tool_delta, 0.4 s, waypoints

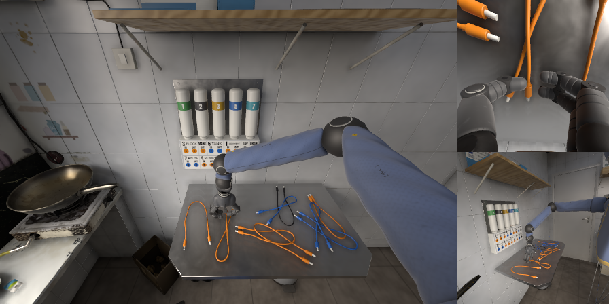R -20 764 606, 0 100 9, -100 0 -1, 20, tips 0 -22 158, 15 21 160, -15 21 160. Base. Head 7 31. Camera 772, 0 52 86, 100 0 0

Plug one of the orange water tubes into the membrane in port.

R506499504500500500501t500500500i500499500m500500500 B500500500 E495504
